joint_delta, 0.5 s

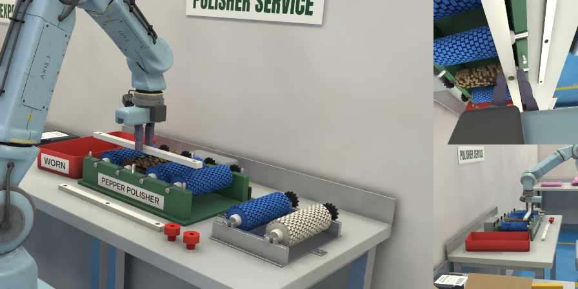R joints 9 12 22 112 -23 65 88, 465 72 121, 2 0 -100, -100 0 -2, 17. Torso joints 428. Camera -361 -811 404, 75 62 -22, 65 -76 7

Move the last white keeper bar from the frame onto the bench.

R494402506735594330546483
